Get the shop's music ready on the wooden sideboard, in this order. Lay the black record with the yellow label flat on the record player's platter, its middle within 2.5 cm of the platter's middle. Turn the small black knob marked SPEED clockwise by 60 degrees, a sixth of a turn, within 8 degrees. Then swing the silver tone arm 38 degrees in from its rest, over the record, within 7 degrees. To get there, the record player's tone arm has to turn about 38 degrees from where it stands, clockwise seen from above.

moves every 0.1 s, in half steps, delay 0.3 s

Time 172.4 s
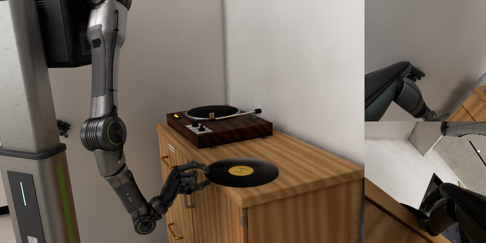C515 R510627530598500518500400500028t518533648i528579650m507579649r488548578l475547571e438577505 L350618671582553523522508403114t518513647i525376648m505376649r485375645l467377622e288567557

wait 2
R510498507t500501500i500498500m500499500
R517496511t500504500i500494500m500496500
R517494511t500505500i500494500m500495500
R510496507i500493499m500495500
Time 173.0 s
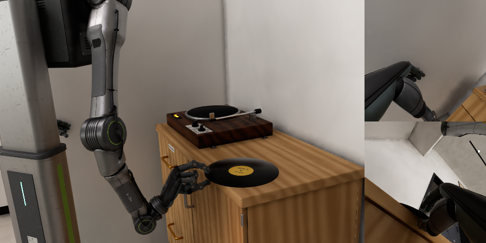C515 R511627531598500518500400500027t518533648i528578650m507578649r488548578l475547571e438577505 L350618671582553523522508403114t518513647i525376648m505376649r485375645l467377622e288567557

Rt500504500i500494499m500495500
Rt500504500i500495500m500495500
Rt500504500i500496500m500495500
Rt500504500i500496500m500495500
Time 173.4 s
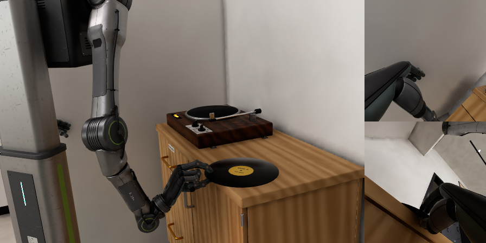C515 R513626532598500518500400500015t518538648i528570649m507572649r488548578l475547571e438577505 L350618671582553523522508403114t518513647i525376648m505376649r485375645l467377622e288567557

Rt499504500i500495500m500495500
Rt499504500i500495500m500495500
Rt500501500i500499500m500499500
R499500501t501511496i499496498m500496497r500500499l500500499
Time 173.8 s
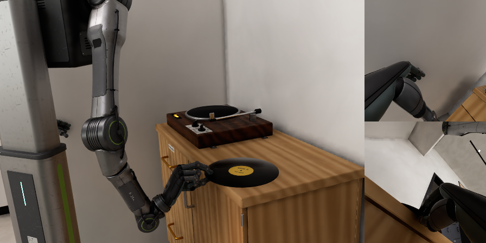C515 R513626532598500518500400500004t518543648i528564649m507565649r488548578l475547571e438577505 L350618671582553523522508403114t518513647i525376648m505376649r485375645l467377622e288567557

R487500499t503526488i497489494m499489493r500500496l500500497
R473500496t505538481i496482491m498483490
R460500494500502500500t505536481i496482491r500500496l501501497
R458498494t503527487i495487494m498488493
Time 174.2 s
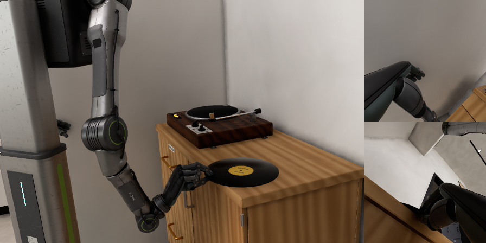C515 R512626532598500518500400500000t518547647i528562649m508563648r488548577l475547569e438577505 L350618671582553523522508403114t518513647i525376648m505376649r485375645l467377622e288567557

R467498496t499510497i495495498m497495498r500500501l500500501
Rt498500500i498501500m498501500
Rt500499500i500501500
Ri499501500m500501500
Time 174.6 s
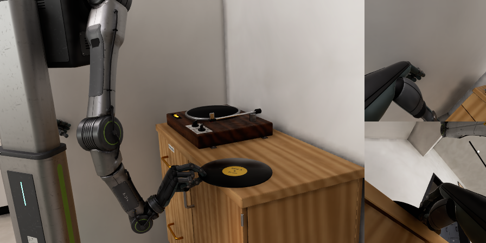C515 R506626531599500517500400500000t518546647i529562648m509562648r489548574l475547568e434576505 L350618671582553523522508403114t518513647i525376648m505376649r485375645l467377622e288567557

Rt500500499i499501500m500501500
Rt500498500i500503500m500504500
Rt500495500i500507500m500507500r500500501l500500501
Rt500493501i500507501m499507501r500500502
Ri500505501r500500502l500500502
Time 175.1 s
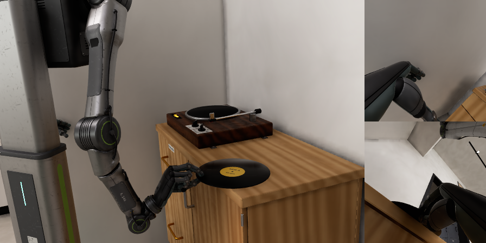C515 R505626531599500517500400500004t518543647i528565648m508565648r489548575l475547568e433576505 L350618671582553523522508403114t518513647i525376648m505376649r485375645l467377622e288567557

R504500501t500499501r500500502
R517502503i500501500m500501500l501499501
R530502507t500502500i500501500
R530502507
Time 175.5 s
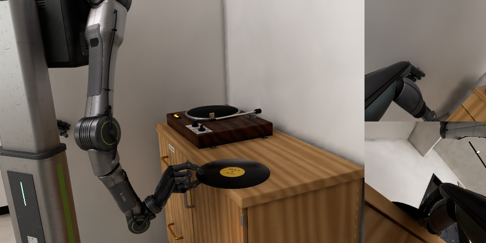C515 R505626531599500517500400500017t518537648i528571649m507572649r489548577l474547570e433576505 L350618671582553523522508403114t518513647i525376648m505376649r485375645l467377622e288567557

hold
hold
hold
hold
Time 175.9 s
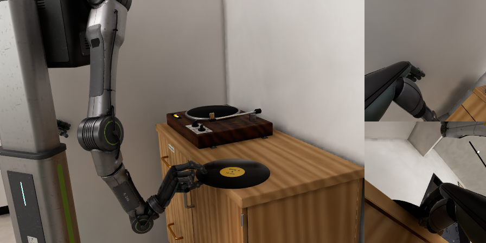C515 R509626531598500517500400500016t518539648i528572649m508572649r489548578l475546571e436577505 L350618671582553523522508403114t518513647i525376648m505376649r485375645l467377622e288567557

hold
R500500500t500501500i500499500m500499501
Rt500502500i500498500
R497500500t500505500i500495500m500496500
